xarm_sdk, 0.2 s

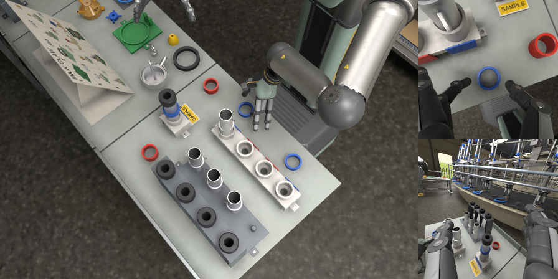R 499 -150 398, 62 78 -7, 77 -60 21, 126, tips 0 -75 145, 23 74 147, 0 74 147, -23 74 147. L 382 79 49, 40 -18 -90, -39 -92 0, 62, tips 0 41 144, 23 -103 129, 0 -39 146, -23 -103 129. Base. Camera 833 502 1256, -20 -32 -93, -76 65 -6
right.set_servo_cartesian([499.0, -150.0, 398.5, 108.8, -76.9, 123.0])
right.set_gripper_position(850)
right.move_thumb(0.0, -75.3, 145.1)
right.move_index(23.0, 73.6, 146.7)
right.move_middle(0.0, 73.6, 146.7)
right.move_ring(-23.0, 73.6, 146.7)
left.set_servo_cartesian([381.6, 79.2, 48.6, 179.7, -25.9, -23.1])
left.set_gripper_position(420)
left.move_thumb(0.0, 40.9, 144.5)
left.move_index(23.0, -102.6, 129.2)
left.move_middle(0.0, -39.1, 146.5)
left.move_ring(-23.0, -102.6, 129.2)
base.move(0.0, 0.0, 0.0)

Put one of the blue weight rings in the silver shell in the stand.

right.set_servo_cartesian([499.5, -151.4, 398.5, 108.6, -76.9, 123.2])
left.set_servo_cartesian([379.9, 77.2, 46.9, 179.7, -25.9, -23.6])
left.set_gripper_position(425)
left.move_thumb(0.0, 41.3, 144.5)
left.move_index(23.0, -102.5, 129.3)
left.move_middle(0.0, -39.5, 146.5)
left.move_ring(-23.0, -102.5, 129.3)
